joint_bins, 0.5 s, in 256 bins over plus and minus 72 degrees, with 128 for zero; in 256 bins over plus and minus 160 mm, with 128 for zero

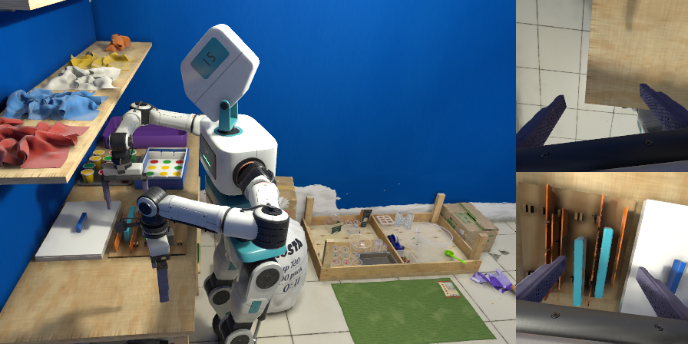R joints 98 31 -91 105 -82 91 -1, 425 -102 140, -1 0 -100, 97 -26 0, 122. L joints 130 73 -123 117 -77 90 -139, 380 349 162, 0 0 -100, 0 -100 0, 128. Torso joints 389. Base. Camera 462 1201 956, -35 -81 -47, -93 37 5

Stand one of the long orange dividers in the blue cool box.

120 105 124 113 120 121 136 62 128 128 128 128 128 128 128 255 128 128 128 128
